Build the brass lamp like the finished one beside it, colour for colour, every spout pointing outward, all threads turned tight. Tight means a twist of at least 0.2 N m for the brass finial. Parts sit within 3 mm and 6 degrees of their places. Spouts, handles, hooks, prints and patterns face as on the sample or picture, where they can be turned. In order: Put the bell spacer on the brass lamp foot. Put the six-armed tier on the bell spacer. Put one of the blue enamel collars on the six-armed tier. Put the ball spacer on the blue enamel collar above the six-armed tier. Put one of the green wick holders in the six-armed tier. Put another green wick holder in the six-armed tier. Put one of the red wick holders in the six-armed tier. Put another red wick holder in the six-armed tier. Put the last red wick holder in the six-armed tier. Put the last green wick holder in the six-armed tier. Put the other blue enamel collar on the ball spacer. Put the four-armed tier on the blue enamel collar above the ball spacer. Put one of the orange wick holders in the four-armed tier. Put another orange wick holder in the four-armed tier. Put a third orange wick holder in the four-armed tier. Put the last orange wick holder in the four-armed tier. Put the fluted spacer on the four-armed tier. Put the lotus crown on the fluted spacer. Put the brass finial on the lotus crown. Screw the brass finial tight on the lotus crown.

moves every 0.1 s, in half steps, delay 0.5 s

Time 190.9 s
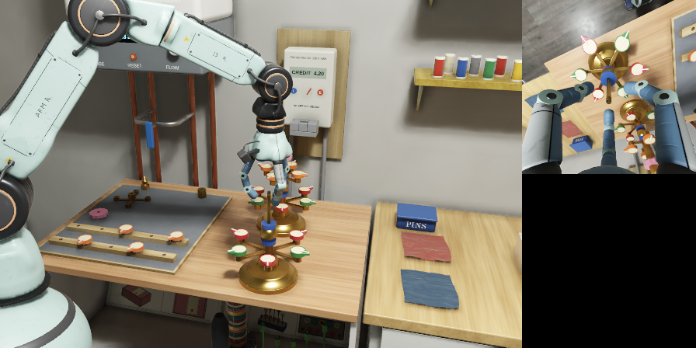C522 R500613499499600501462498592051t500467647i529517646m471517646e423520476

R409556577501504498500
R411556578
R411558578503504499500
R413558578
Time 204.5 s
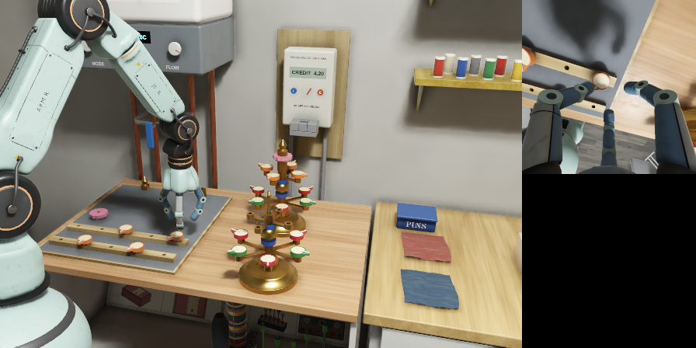C522 R444650533496600503588505453050t500467647i529517647m472516646e407520493

hold
hold
hold
R499516502
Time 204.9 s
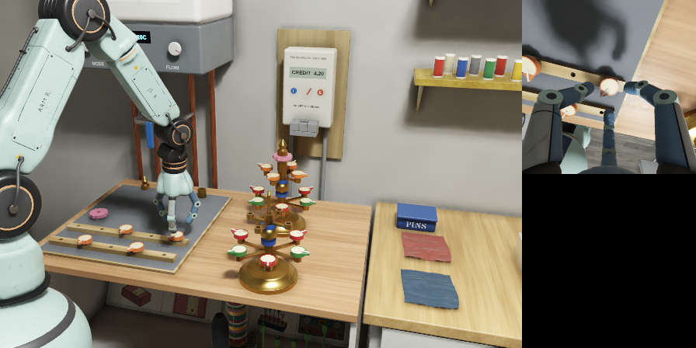C522 R441652534495600504586506449050t500467647i529517647m472516646e407521494

R499532502
R499536502
R499532502
R497526501
R498520499
R500512500
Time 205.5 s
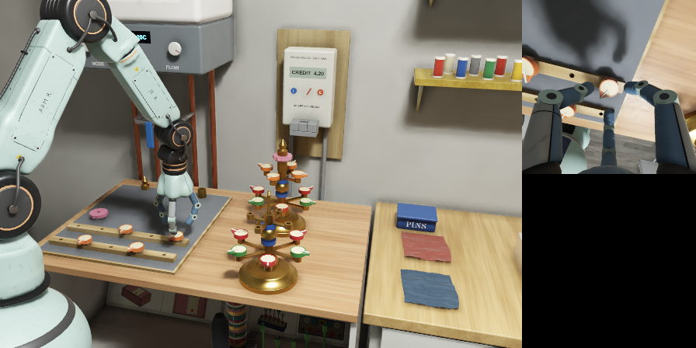C522 R441654534495600504586506449050t500467647i529517647m472516646e408521495

hold
hold
hold
Rt500505500i496498500m504498500
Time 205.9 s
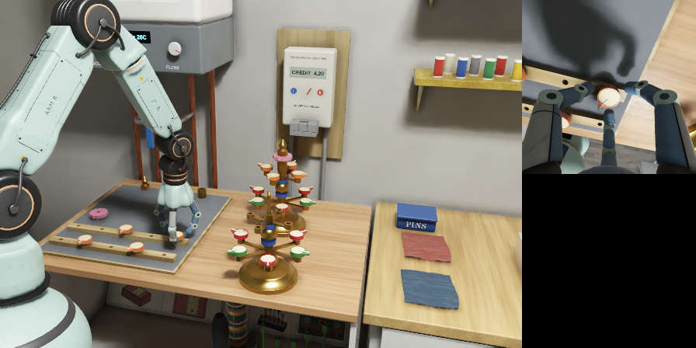C522 R441661534495600504586506449050t500467647i529517647m472516646e411525499

hold
Rt500505500i496498500
Rt500505500i496497500m504498500
Rt500505500i496497500m504498500
Rt500505500i496497500
Rt500505500i496498500m503498500
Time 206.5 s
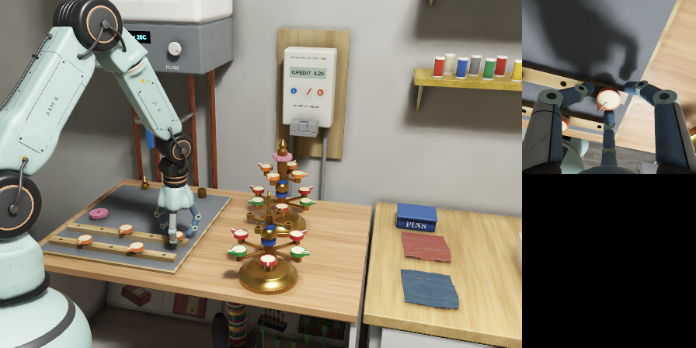C522 R441662535495600504586506449049t500468647i528517647m472516646e411526499

Rt500505500i496498500m504498500
Rt500501500i498499500m501499500
Rt500506497i493496497m507496497
Rt500511495i487492493m513492494
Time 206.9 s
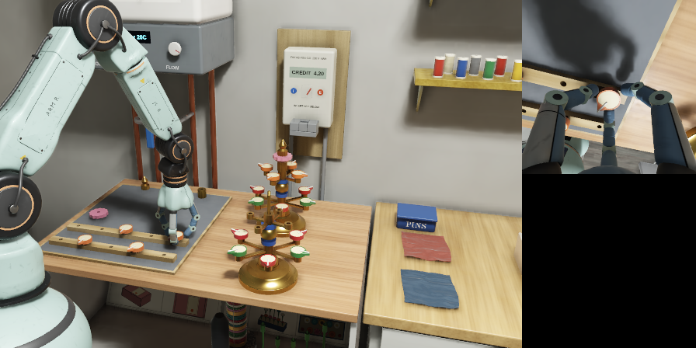C522 R441662534495600504586506449037t500475647i523513647m477514646e411526499

Rt500514494i483490491m516490492
hold
Rt500512494i485491492m516491492
hold
hold
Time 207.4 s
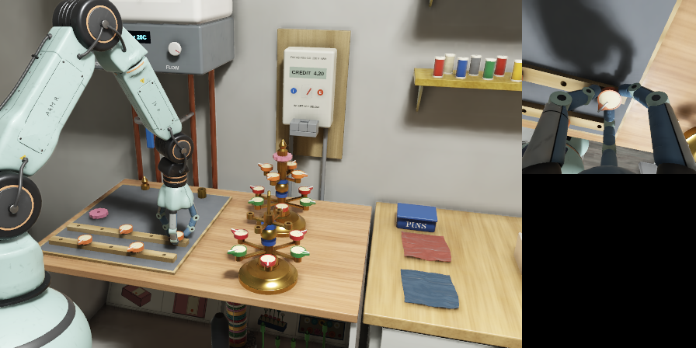C522 R441662535495600504586506449032t500477647i521512647m478513647e411526499

R501478498500502500500
R505456497500506500500
R522436486500518500500
R542422474498534499500
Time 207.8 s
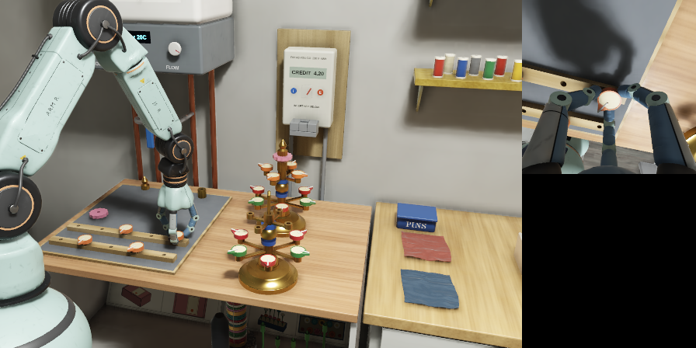C522 R441662534495600504586506449030t500479646i520511646m479512646e411526499

R561416461498550499500
R575420453498562499500
R577430452498568499500
R574440455498570499500
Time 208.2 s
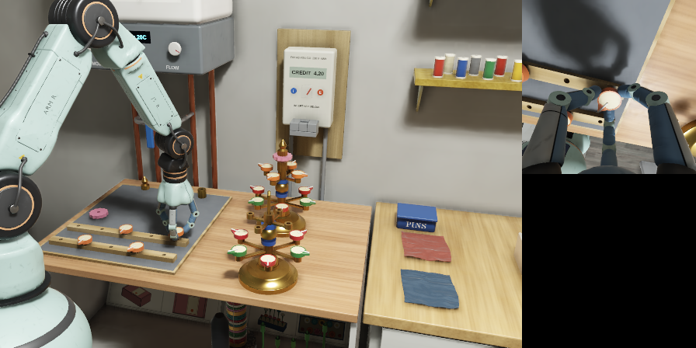C522 R441657534495600504585506447030t500479646i520511646m479512646e409523497

R574442455498572499500
R574442455498572499500
R575438453501568498500
R577438454501562498500
